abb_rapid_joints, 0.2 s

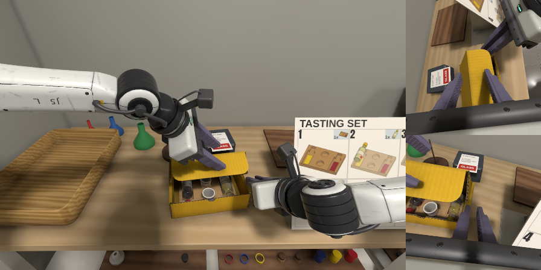R joints 104 45 -122 130 -153 62 98, 525 -137 98, 76 16 -63, 20 -98 -1, 16. L joints 113 29 -109 103 -86 41 -10, 529 -30 189, 37 -52 -77, -93 -16 -33, 54. Torso joints 391. Base. Camera 158 1 499, 83 1 -56, 1 -100 0
T_ROB_R: MoveAbsJ [103.6,45.1,-121.6,129.5,-153.2,61.7,98.1], vmax, fine, tool0;
T_ROB_R: g_MoveTo 16.3;
T_ROB_L: MoveAbsJ [112.7,28.8,-108.5,102.9,-85.7,41.2,-10.1], vmax, fine, tool0;
T_ROB_L: g_MoveTo 54.3;
Set_torso [391.4];
Set_base [0.0,0.0,0.0];

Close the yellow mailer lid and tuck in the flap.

T_ROB_R: MoveAbsJ [103.8,49.6,-122.6,125.0,-153.6,47.8,88.0], vmax, fine, tool0;
T_ROB_L: MoveAbsJ [112.7,28.7,-108.6,102.8,-85.9,41.2,-10.1], vmax, fine, tool0;
